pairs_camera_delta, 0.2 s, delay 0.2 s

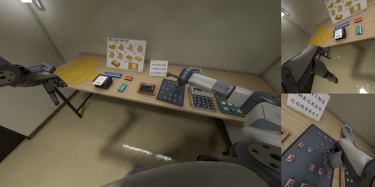R 293 -41 765, 0 69 72, 40 -66 63, 5, tips 15 31 124, 16 58 125, 7 44 68, -10 40 61, -21 40 54. L -374 -2 438, 0 69 73, 26 70 -66, 96, tips 15 12 123, 21 -106 124, 4 -106 125, -13 -107 122, -28 -104 102. Base. Camera 573, 0 -69 -73

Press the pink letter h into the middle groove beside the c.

R: position x=-87 y=-24 z=-13 rotation rx=+0.1 ry=-2.8 rz=-2.8 grip=-5 thumb thumb_x=+1 thumb_y=+17 thumb_z=-6 index index_x=+3 index_y=-18 index_z=-7 middle middle_x=+0 middle_y=+0 middle_z=-4 ring ring_x=+0 ring_y=+1 ring_z=-4 little little_x=+0 little_y=+1 little_z=-3 | L: position x=+0 y=+0 z=+0
